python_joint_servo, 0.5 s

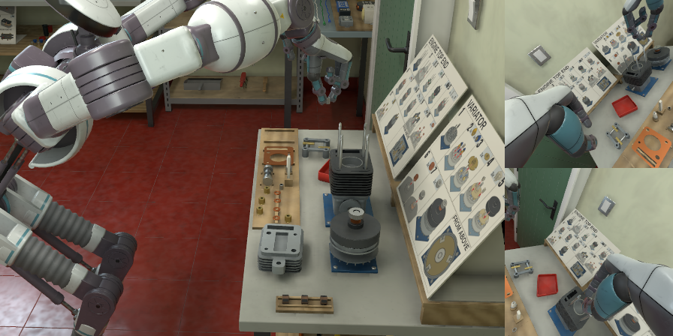R joints -13 136 66 101 101 -59 30, 783 -130 311, 0 0 -100, 91 43 0, 0, tips 21 46 153, 24 72 155, 9 56 78. L joints 149 60 -88 113 88 -75 35, 718 227 286, 0 1 -100, -94 34 0, 8, tips 21 -38 153, 23 -78 155, 8 -54 93. Torso joints 275. Base. Camera 686 -1513 896, -5 87 -49, 100 5 -1
right.servo_j([-0.219, 2.370, 1.160, 1.758, 1.769, -1.025, 0.532])
right.gripper.move(0.000)
right.move_thumb(0.021, 0.046, 0.153)
right.move_index(0.024, 0.072, 0.155)
right.move_middle(0.009, 0.056, 0.078)
left.servo_j([2.607, 1.055, -1.539, 1.965, 1.535, -1.311, 0.610])
left.gripper.move(0.008)
left.move_thumb(0.021, -0.038, 0.153)
left.move_index(0.023, -0.078, 0.155)
left.move_middle(0.008, -0.054, 0.093)
torso.move(0.275)
base.move(0.000, 0.000, 0.000)

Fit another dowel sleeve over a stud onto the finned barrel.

right.servo_j([-0.336, 2.410, 1.163, 1.535, 1.801, -0.987, 0.339])
right.move_thumb(0.022, 0.052, 0.151)
right.move_index(0.025, 0.066, 0.153)
right.move_middle(0.009, 0.055, 0.079)
left.servo_j([2.608, 1.056, -1.538, 1.966, 1.536, -1.312, 0.610])
left.move_thumb(0.022, -0.038, 0.153)
